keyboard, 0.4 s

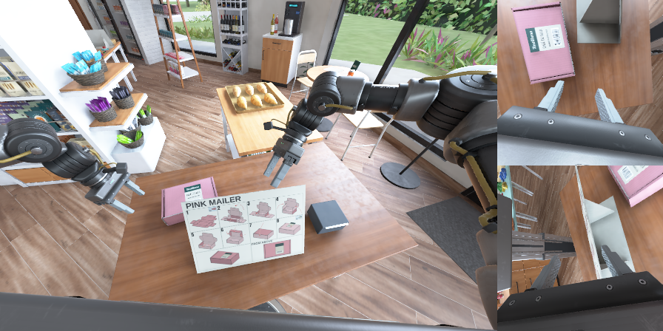R 70 401 322, -46 73 -50, -14 50 86, 77. L -391 501 297, 34 94 -3, -7 0 -100, 60. Base. Camera 733, 0 73 68, 100 0 0

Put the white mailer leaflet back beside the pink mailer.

R> d62 r27 s18 z13
